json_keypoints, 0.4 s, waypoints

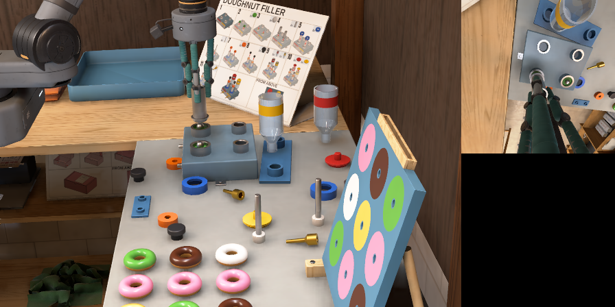R 501 220 154, 0 0 -100, 82 -57 0, 32. Camera 553 -1496 764, 1 91 -41, 100 -3 -4
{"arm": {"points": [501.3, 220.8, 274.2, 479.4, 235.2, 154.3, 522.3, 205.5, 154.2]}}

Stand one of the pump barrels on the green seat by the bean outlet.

{"arm": {"points": [501.6, 220.0, 267.5, 483.6, 232.3, 147.5, 519.2, 207.6, 147.5]}}
